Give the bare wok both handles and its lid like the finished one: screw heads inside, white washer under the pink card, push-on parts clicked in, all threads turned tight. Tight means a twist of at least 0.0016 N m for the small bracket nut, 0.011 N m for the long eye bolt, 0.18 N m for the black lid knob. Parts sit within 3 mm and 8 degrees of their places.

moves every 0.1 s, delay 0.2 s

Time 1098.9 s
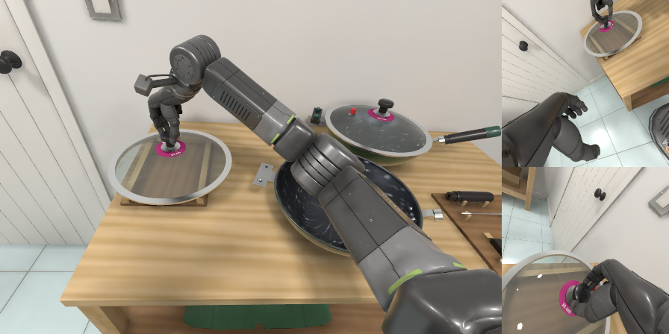C539 R454583378500600500421500561038t524520624i516576626m498571625r490541563l478541557e538566332 L403563275505597474517474405066t515494624i521412626m504413625r488412622l473413610e372552207 E470533

Rt485498500i514495500m514505500
Rt486500500i512493500m514503500
Rt492504500i506493500m508499500
Rt498509500i500493500m503495500
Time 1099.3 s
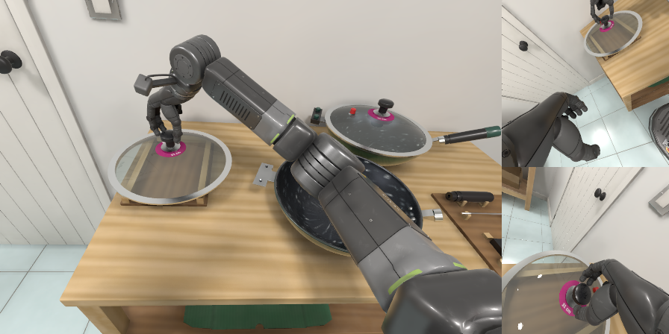C539 R454583379500600500421500561044t510517625i531573626m511578625r490541563l478541557e538566332 L403563275505597474517474405066t515494624i521412626m504413625r488412622l473413610e372553207 E470533

Rt502513499i496492499m499491499
Rt505511499i496494499m498492499
Ri496496499
Rt506510498i496497499m497494499
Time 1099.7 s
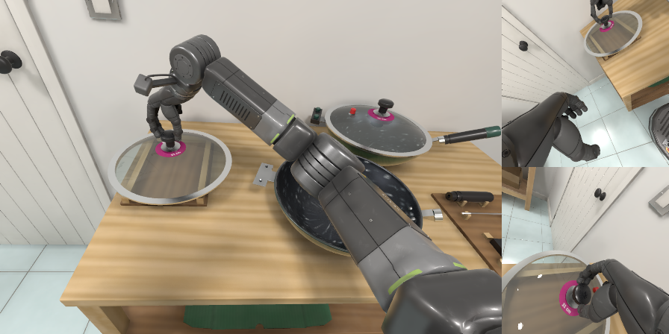C539 R454583378500600500421500561034t507522625i531567626m514574625r490541563l478541557e538566332 L403563275505597474517474405066t515494624i521412626m504413625r488412622l473413610e372553207 E470533

Rt507510498i495497499m495494499
Rt508510498i494498499m494494499
Rt509511498i493498499m493493499
Rt509512498i492497499m494492499
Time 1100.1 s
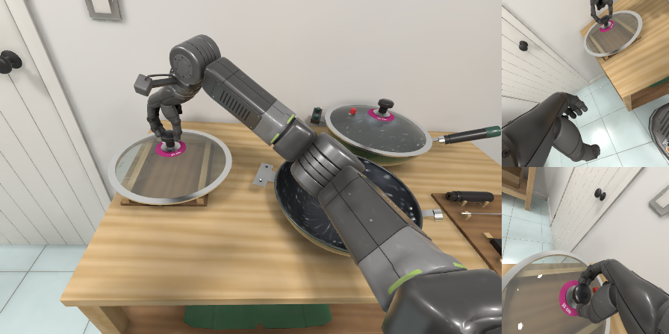C539 R454583379500600500421500561035t511521625i527570626m510573625r490541563l478541557e538566332 L403563275505597474517474405066t515494624i521412626m504413625r488412622l473413610e372553207 E470533

Rt508512498i493496499m495492498
Ri494495499m496492498
Rt504502500i497501500m497499500
Rt503499500i499503500m497502500
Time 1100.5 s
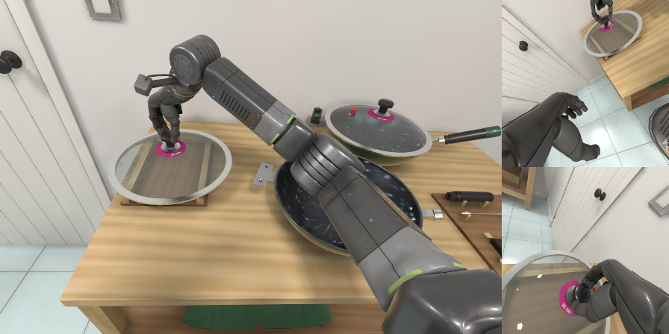C539 R454583379500600500421500561035t521522625i518573626m502570625r490541563l478541557e538566332 L403563275505597474517474405066t515494624i521412626m504413625r488412622l473413610e372553207 E470533

Rt503497500i500504500m497504500
Rt500496500i503503500m500504500
Rt493496500i508500500m506505500
Rt486497500i513496500m512505500
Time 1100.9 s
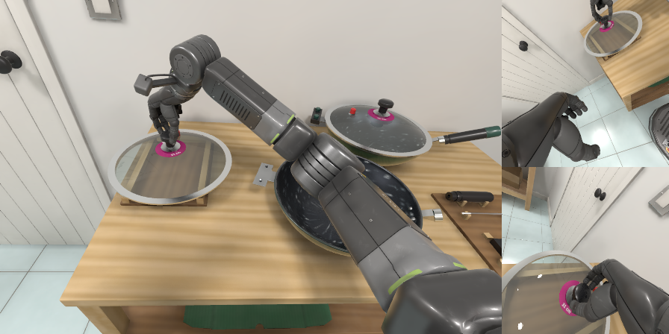C539 R454583379500600500421500561040t525520625i516577626m497572625r490541563l478541557e538566332 L403563275505597474517474405066t515494624i521412626m504413625r488412622l473413610e372553207 E470533

Rt484499500i513494500m515504500
Rt489502500i508494500m511501500
Rt496507499i502493499m505496499
Rt501512499i497492499m500492499
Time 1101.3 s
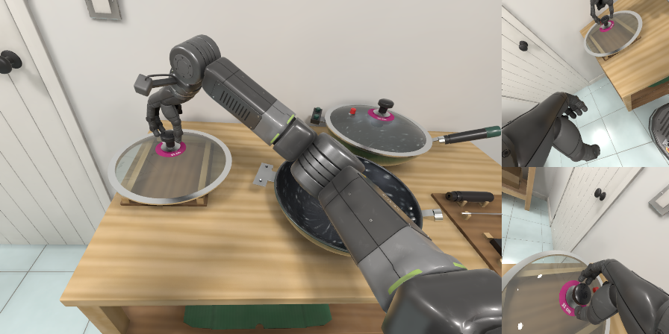C539 R454583379500600500421500561044t509517625i531573626m512578625r490541563l478541557e538566332 L403563275505597474517474405066t515494624i521412626m504413625r488412622l473413610e372553207 E470533

Rt503513498i496492499m498491499
Rt505510499i497495500
Rt506509499i496497499m497494499
Rt507509499i495497499m496494499
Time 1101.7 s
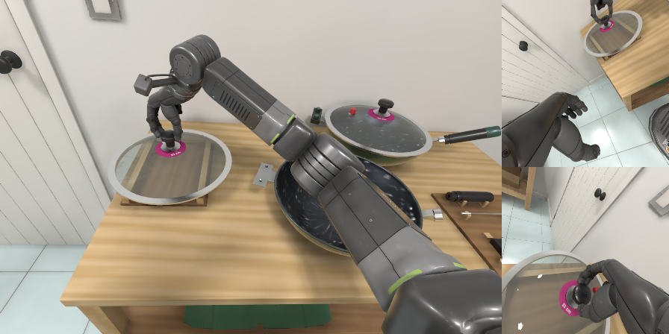C539 R454583379500600500421500561033t507522625i531567626m514574625r490541563l478541557e538566332 L403563275505597474517474405066t515494624i521412626m504413625r488412622l473413610e372553207 E470533

Rt508510498i494498499m494494499
Rt509511498i493498499m494493499
Rt509511498i493498499m493492499
Rt508512498i493497499m494492498
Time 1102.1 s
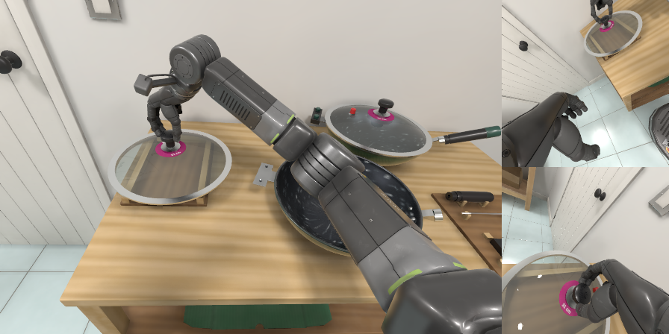C539 R454583379500600500421500561036t512521625i526570626m509573626r490541563l478541557e538566332 L403563275505597474517474405066t515494624i521412626m504413625r488412622l473413610e372553207 E470533

Rt507512497i494496499m495492498
Ri496495499
Rt503500500i498502500m497500500
Rt503496500i500505500m497503500
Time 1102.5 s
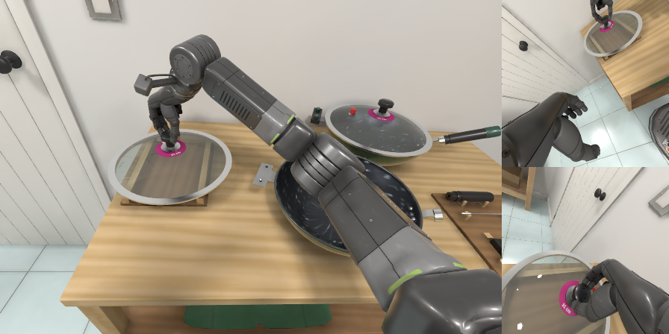C539 R454583379500600500421500561034t522522625i517573626m500570625r490541563l478541557e538566332 L403564275505597474517474405066t515494624i521412626m504413625r488412622l473413610e372552207 E470533

Rt501496500i501504500m498504500
Rt496496500i506502500m503505500
Rt489497500i511498500m510506500
Rt484498500i514494500m515505500
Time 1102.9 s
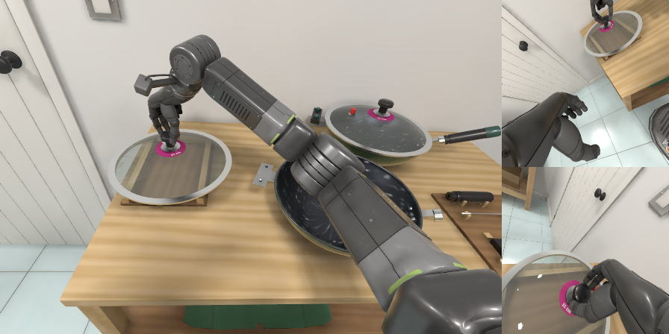C539 R454583379500600500421500561041t524519625i517577626m497573625r490541563l478541557e538566332 L403563275505597474517474405066t515494624i521412626m504413625r488412622l473413610e372553207 E470533

Rt486501500i511493500m513502500
Rt493505500i505493500m507498500
Rt499510499i499493499m502494499
Rt503513499i496492499m499491499
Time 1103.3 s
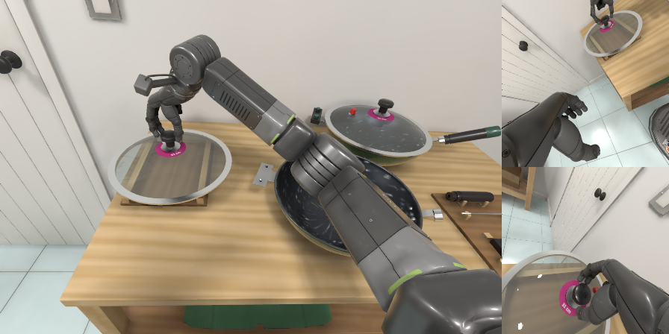C539 R454583379500600500421500561042t507518625i533571626m513578625r490541563l478541557e538566332 L403563275505597474517474405066t515494624i521412626m504413625r488412622l473413610e372553207 E470533

Rt505510499i496495499
Rt506509499i496496499m498494499
Rt507509498i495497499m497494498
Rt508510498i494498499m495494499
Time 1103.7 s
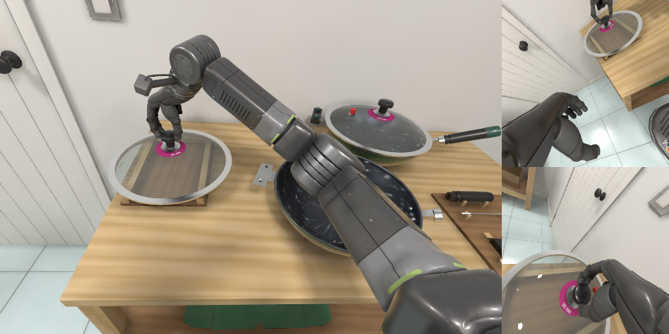C539 R454583379500600500421500561034t507522625i530567626m514574625r490541563l478541557e538566332 L403563275505597474517474405066t515494624i521412626m504413625r488412622l473413610e372553207 E470533

Rt508510498i493498499m494494499
Rt509511498i493498499m493493499
Rt508512498i493497499m494492499
Rt507512498i494496499m495492499
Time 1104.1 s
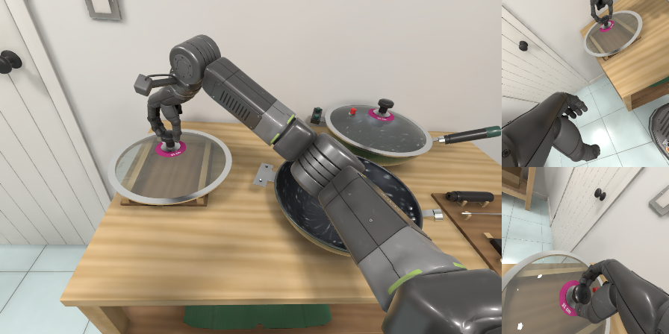C539 R454583379500600500421500561036t514521625i524571626m508573625r490541563l478541557e538566332 L403563275505597474517474405066t515494624i521412626m504413625r488412622l473413610e372552207 E470533

Rt506512497i495496499m496492498
Rt504501500i497501500m497499500
Rt503498500i499504500m497503500
R501499499t502496500i500505500m497504500
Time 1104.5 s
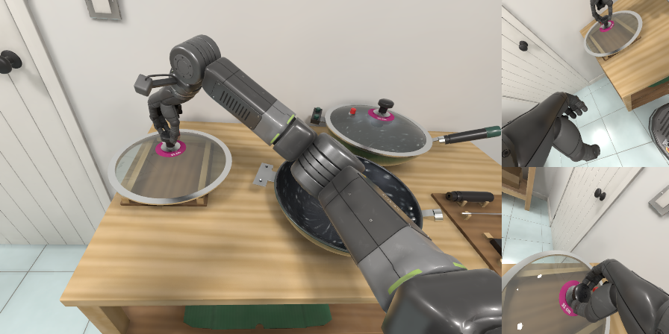C539 R454583379500600500421500561034t523522625i516574625m499569625r490541563l478541557e538566332 L403563275505597474517474405066t515494624i521412626m504413625r488412622l473413610e372552207 E470533

Rt499496500i503503500m501505500
Rt492496500i509499500m507505500
Rt486498500i514495500m514505500
Rt484499500i513493500m514503500
